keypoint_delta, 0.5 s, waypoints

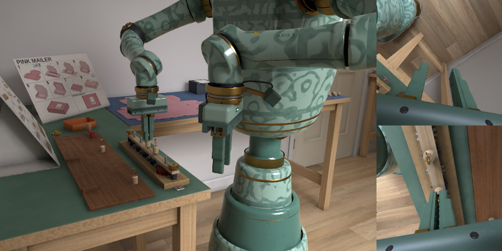R -120 319 991, 0 100 0, -88 0 -47, 3. L 66 250 613, -1 100 1, -36 0 -93, 35. Base. Camera 403, 0 28 96, 100 -1 0

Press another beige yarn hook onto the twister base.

R500490500520501511480501490 L500500500 B500500500
